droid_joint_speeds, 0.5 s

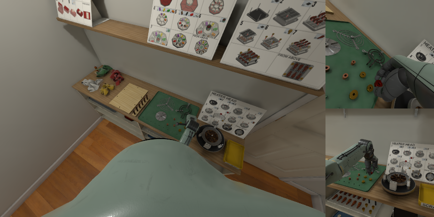R joints 37 -1 102 7 -65 -12, 493 -259 944, 0 0 -100, 90 -44 0, 17, tips 18 37 148, 31 72 150, 8 74 149, -13 52 67. Torso joints 839. Base. Camera 101 -7 1807, 56 -5 -83, -10 -100 0

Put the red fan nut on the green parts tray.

[-0.02, 0.00, -0.02, -0.02, 0.03, 0.04, 0.98, 0.003, -0.002, 0.001, -0.002, -0.003, -0.001, 0.000, 0.000, 0.000, 0.000, 0.000, 0.000, 0.000, 0.000, 0.000, 0.000]
